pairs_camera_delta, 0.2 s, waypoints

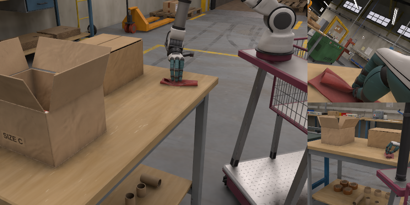R 108 -100 1340, -2 97 -26, -3 -26 -97, 0, tips 12 36 124, 19 47 124, 4 47 125, -12 47 122. Camera 1299, -1 -91 -42

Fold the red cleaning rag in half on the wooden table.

position x=+0 y=-1 z=+0 rotation rx=+0.2 ry=+0.0 rz=-0.1 grip=+1 thumb thumb_x=+5 thumb_y=+17 thumb_z=-6 index index_x=+0 index_y=-10 index_z=-4 middle middle_x=+1 middle_y=-5 middle_z=-3
